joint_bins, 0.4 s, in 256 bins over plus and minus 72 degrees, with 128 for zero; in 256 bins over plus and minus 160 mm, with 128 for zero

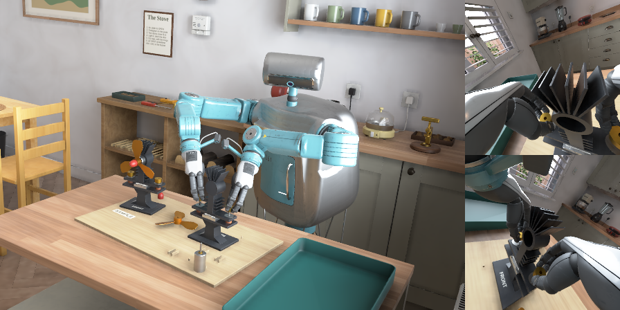R joints 111 5 -97 72 103 -46 16, 559 128 142, -16 17 -97, 60 80 4, 16, tips 15 33 124, 21 63 125, 4 64 125. L joints 120 47 -104 128 60 -102 147, 523 235 142, 32 -14 -94, -47 -88 -3, 16, tips 15 -31 124, 22 -62 126, 4 -62 125. Torso joints 198. Base. Camera 1312 1338 707, -55 -78 -29, -83 56 7

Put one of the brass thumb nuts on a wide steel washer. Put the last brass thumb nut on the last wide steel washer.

126 128 127 128 127 129 128 2 128 128 128 128 128 128 128 128 128 127 128 125 128 126 130 130 3 128 127 128 129 128 127 128 128 128 128 128 128 128
